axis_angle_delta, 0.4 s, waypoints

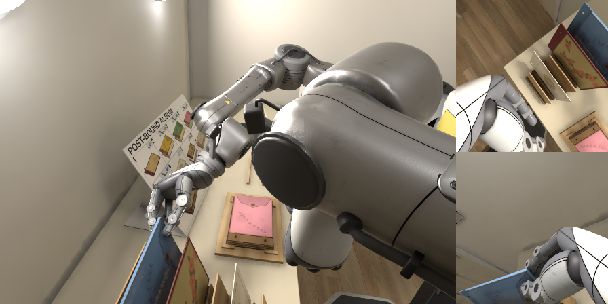R 693 208 1026, -4 92 -39, 95 -8 -30, 2, tips 17 41 134, 26 59 135, 7 60 135, -11 46 61. L 477 251 1125, 2 -76 -65, 2 -64 76, 10, tips 15 -31 134, 17 -69 135, 7 -47 80, -11 -43 71. Base. Camera 539 546 1411, 11 -85 -52, -99 -14 4

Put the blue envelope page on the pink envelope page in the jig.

right position: 0.1 -14.3 0.0; gripper: 0.0; thumb: 0.1 0.9 -0.3; index: -0.1 -0.6 -0.2; middle: -0.1 -0.4 -0.2; ring: 0.0 -0.1 0.0
left position: 0.0 0.0 0.0; rotation: 0.99 -0.13 -0.01 0.1; gripper: 1.1; thumb: 0.0 0.0 0.0; index: 0.0 -0.1 0.0; middle: 0.0 0.0 0.0; ring: 0.0 0.0 0.0
base: 0.0 0.0 0.0
